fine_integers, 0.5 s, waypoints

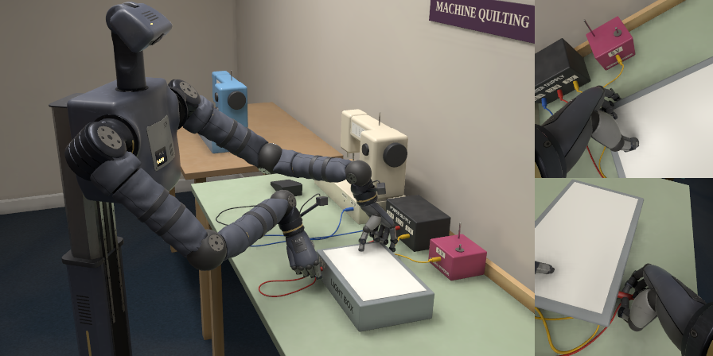R 507 112 30, 22 45 -86, 42 -84 -34, 0, tips 14 36 106, 19 56 108, 6 45 63, -10 44 56, -22 42 51. L 651 199 75, -15 -39 -91, -78 -51 35, 52, tips 15 -4 124, 15 -99 123, 6 -43 74, -10 -40 66, -21 -39 60. Base. Camera 788 -1372 894, -26 90 -36, 96 27 -1
50738,11247,2983,-26346,-5153,-4338,0,1441,3630,10550,1855,5619,10771,647,4516,6261,-1027,4357,5615,-2247,4203,5110,65149,19879,7542,24115,-12309,651,5238,1514,-361,12430,1513,-9889,12329,650,-4309,7420,-958,-4014,6579,-2117,-3887,5969,0,0,0

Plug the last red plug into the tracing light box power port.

50346,11012,3041,-26013,-6143,-4168,0,2182,5954,8990,2460,3390,9074,646,4525,6200,-1034,4363,5619,-2176,4195,5039,65573,20547,7377,24008,-12196,434,3076,1455,-346,12359,1543,-6608,12367,650,-4338,7342,-962,-4008,6538,-2095,-3890,5976,-6,0,1
